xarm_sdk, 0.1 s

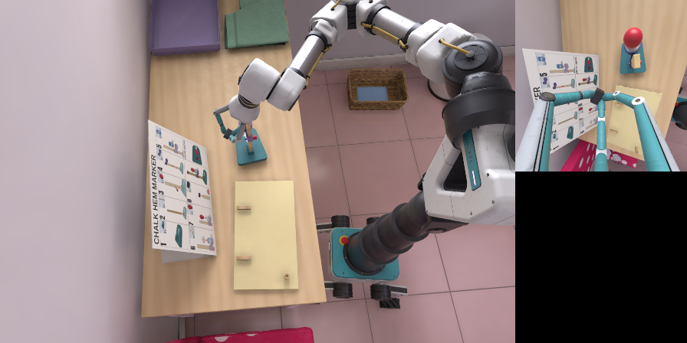R 565 -219 1064, 31 2 -95, -90 34 -28, 6, tips 0 -20 197, 3 2 199, -3 2 199. Camera 438 299 2063, 4 -37 -93, -100 -6 -2
arm.set_servo_cartesian([564.9, -219.0, 1064.3, -163.5, 7.2, -108.6])
arm.set_gripper_position(29)
arm.move_thumb(0.0, -20.2, 196.8)
arm.move_index(3.4, 2.5, 199.0)
arm.move_middle(-2.6, 2.5, 199.1)

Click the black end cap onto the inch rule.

arm.set_servo_cartesian([549.5, -243.7, 1073.2, -168.7, 2.8, -98.5])
arm.set_gripper_position(353)
arm.move_thumb(0.0, 18.0, 180.2)
arm.move_index(-47.4, -27.0, 159.7)
arm.move_middle(48.0, -27.3, 159.7)
